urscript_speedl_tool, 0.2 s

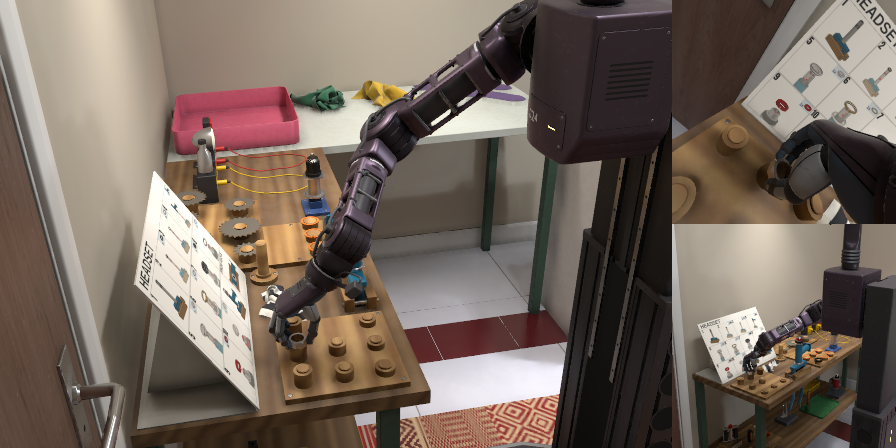R -93 706 931, 0 100 0, -98 0 -18, 25, tips 13 19 104, 18 56 105, 3 58 105, -10 51 103, -24 52 92. Base. Camera 1557, -2 46 89, 100 4 0

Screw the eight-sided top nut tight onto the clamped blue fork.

speedl(in_tool([0.003, -0.003, -0.053, 0.00, 0.00, 0.00]), a=5)
rq_move(222)
set_thumb([0.000, 0.000, 0.000])
set_index([0.000, 0.000, 0.000])
set_middle([0.000, 0.000, 0.000])
set_ring([0.000, 0.000, 0.000])
set_little([0.000, 0.000, 0.000])
set_base([0.000, 0.000, 0.00])
